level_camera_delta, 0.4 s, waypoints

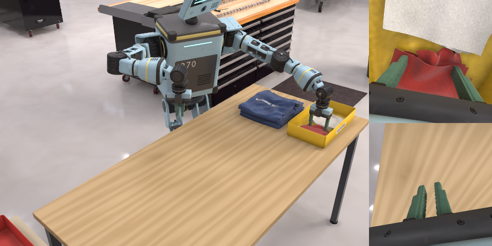R -43 892 1602, -1 100 1, 99 1 -12, 16. L 723 1115 1824, -3 100 -3, 74 0 -67, 79. Base. Camera 1138, -1 51 86, 100 2 0

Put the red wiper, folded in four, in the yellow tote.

R500500500 L498503500500500500500 B500500500
